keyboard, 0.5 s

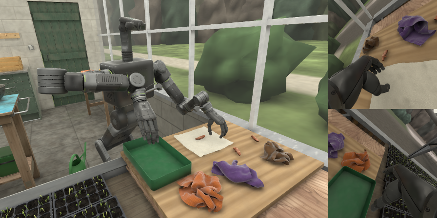R -72 384 717, 0 100 0, 42 0 -91, 96, tips 15 -12 123, 21 106 124, 4 106 125, -13 107 122, -28 104 102. L 274 543 978, -1 100 -1, -83 0 55, 45, tips 15 -17 124, 21 -77 125, 4 -77 125, -12 -78 122, -27 -79 109. Base. Camera 1379, -1 36 93, 100 4 0

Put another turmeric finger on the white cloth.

L> d51 r2 s47 q18
